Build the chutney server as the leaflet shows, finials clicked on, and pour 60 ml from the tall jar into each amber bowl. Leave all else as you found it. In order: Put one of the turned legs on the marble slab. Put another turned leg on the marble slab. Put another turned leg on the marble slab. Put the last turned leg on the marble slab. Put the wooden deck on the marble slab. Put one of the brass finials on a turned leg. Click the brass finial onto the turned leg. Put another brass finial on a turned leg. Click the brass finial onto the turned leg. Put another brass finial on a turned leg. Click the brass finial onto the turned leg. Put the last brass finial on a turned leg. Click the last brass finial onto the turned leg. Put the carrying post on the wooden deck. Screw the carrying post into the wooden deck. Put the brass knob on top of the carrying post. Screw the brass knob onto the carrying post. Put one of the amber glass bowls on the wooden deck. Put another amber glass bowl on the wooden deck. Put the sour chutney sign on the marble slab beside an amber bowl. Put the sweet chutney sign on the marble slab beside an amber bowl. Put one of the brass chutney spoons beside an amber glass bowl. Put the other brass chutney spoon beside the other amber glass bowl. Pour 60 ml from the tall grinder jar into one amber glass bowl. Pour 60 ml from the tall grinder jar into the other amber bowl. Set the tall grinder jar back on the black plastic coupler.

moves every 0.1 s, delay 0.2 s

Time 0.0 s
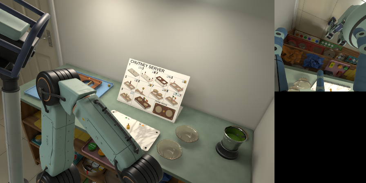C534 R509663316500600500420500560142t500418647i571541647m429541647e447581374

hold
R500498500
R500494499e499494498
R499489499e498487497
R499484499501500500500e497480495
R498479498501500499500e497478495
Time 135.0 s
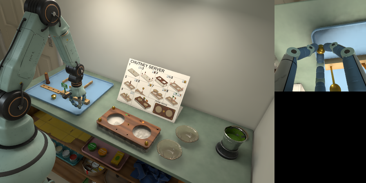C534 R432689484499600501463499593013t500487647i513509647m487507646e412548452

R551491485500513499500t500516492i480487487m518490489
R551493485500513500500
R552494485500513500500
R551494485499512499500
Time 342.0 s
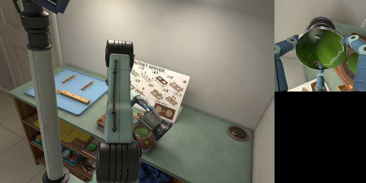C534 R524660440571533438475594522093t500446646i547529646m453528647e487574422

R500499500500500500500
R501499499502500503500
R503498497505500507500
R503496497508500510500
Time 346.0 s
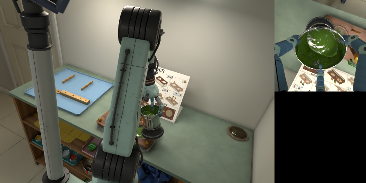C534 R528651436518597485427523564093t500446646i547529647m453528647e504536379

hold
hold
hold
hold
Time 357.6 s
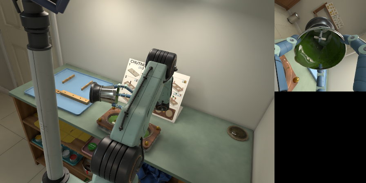C534 R483652465401498511511450586093t500446646i547528647m453527647e527579418

R502496499500500506500
hold
hold
hold
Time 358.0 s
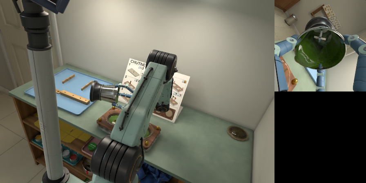C534 R484651465401493511513450586093t500446646i547528647m453527647e528580419

hold
hold
hold
hold
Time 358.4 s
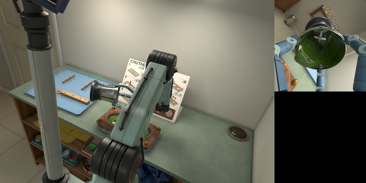C534 R484651465401493511513450586093t500446646i547528647m453527647e528581419

hold
hold
hold
hold
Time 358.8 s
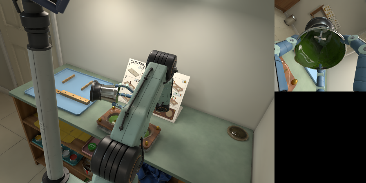C534 R484651465401493511513450586093t500446646i547528647m453527647e528581419

hold
hold
Ri458475486
hold
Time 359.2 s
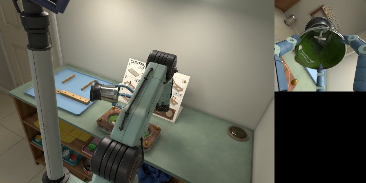C534 R484651465401493511513450586093t500446646i547528647m453527647e528581419

hold
hold
hold
hold
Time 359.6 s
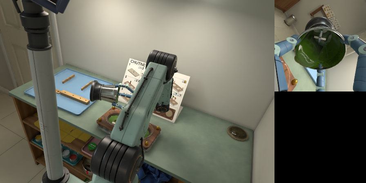C534 R484651465401493511513450586093t500446646i547528647m453527647e528581419

hold
hold
hold
hold
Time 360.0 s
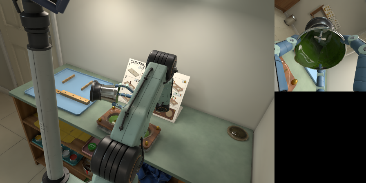C534 R484651465401493511513450586093t500446646i547528647m453527647e528581419

hold
hold
hold
hold
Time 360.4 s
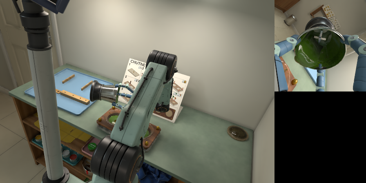C534 R484651465401493511513450586093t500446646i547528647m453527647e528581419

hold
hold
hold
hold
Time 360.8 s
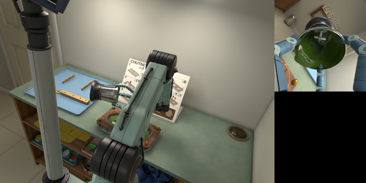C534 R484651465401493511513450586093t500446646i547528647m453527647e528581419

hold
hold
R498499500500500496500
R495498500500500491500
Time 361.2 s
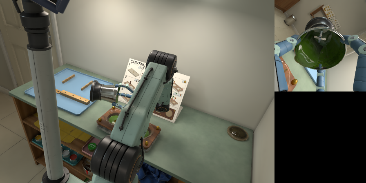C534 R484651465401493511513450586093t500446646i547528647m453527647e528581419

R493498500499500487500
R492499500498500484500
R492499501499500482500
R492499501499500482500
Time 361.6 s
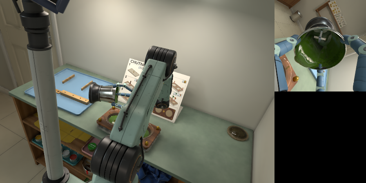C534 R481652465401513511503451587093t500446646i547528647m453527647e524571415

R492500501498500482500
R492500500498500482500
R494501500499500482500
R495501500499500482500
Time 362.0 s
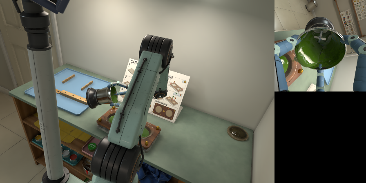C534 R478653466409540510490454588093t500446646i547528647m453527647e517560408

R496500501498500482500
R496497501498500482500
R497493500499500482500
R498490499499500482500
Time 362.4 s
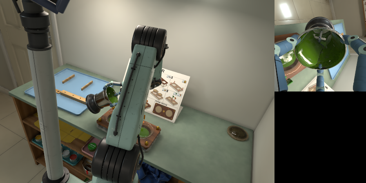C534 R476654466424564508478462590093t500446646i547528647m453527647e510551402

R499490499498500482500
R499492500498500482500
R498494500498500482500
R496495500498500482500
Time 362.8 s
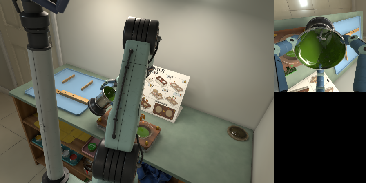C534 R476651466442581506469471591093t500446646i547528647m453527647e503545395

R493497501499500481500
R491499501499500482500
R492500500499500487500
R495500501499500492500
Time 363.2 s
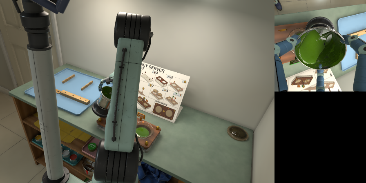C534 R474651466467594504463483591093t500446646i547528647m453527647e496542392

hold
R500500500500500499500
hold
hold
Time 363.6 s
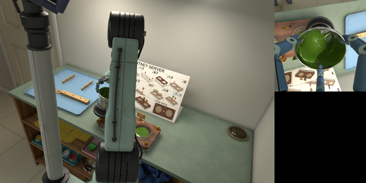C534 R473651466477597503461489591093t500446646i547528647m453527647e494542393

hold
hold
hold
hold
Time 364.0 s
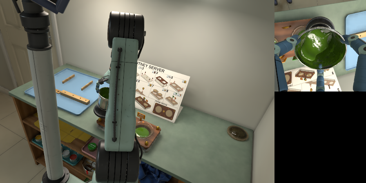C534 R473651466477597503461489591093t500446646i547528647m453527647e494543393

R500498499
hold
hold
hold
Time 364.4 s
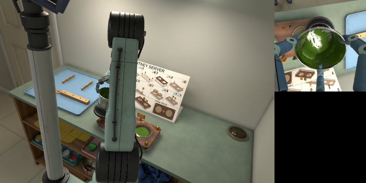C534 R473651466477597503461489591093t500446646i547528647m453527647e494542392

hold
hold
hold
hold
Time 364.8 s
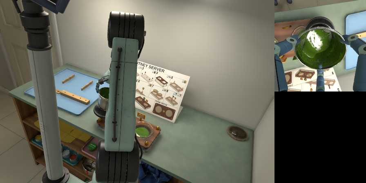C534 R473651466477597503461489591093t500446646i547528647m453527647e494542392

hold
hold
hold
hold
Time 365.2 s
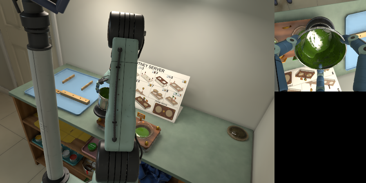C534 R473651466477597503461489591093t500446646i547528647m453527647e494542392

hold
hold
hold
hold
